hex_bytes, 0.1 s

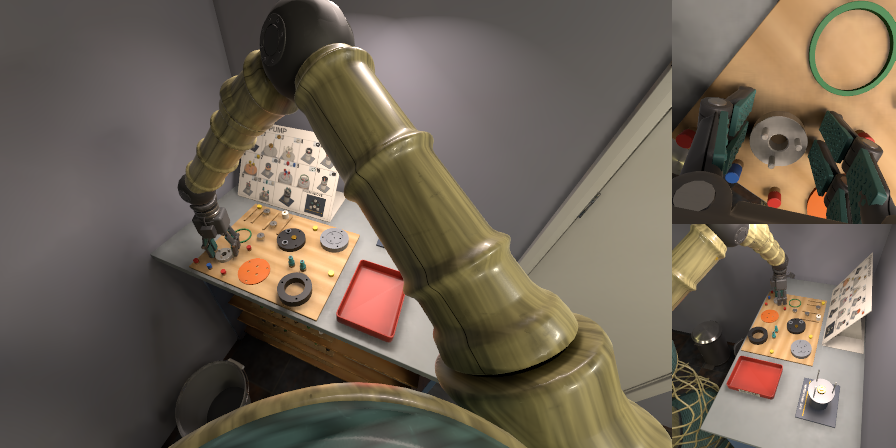R -355 609 543, 0 100 0, 100 0 7, 62. Base. Head -13 43. Camera 1521, 0 68 73, 100 0 0

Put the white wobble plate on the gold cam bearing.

800800800800800800A06800800800800800
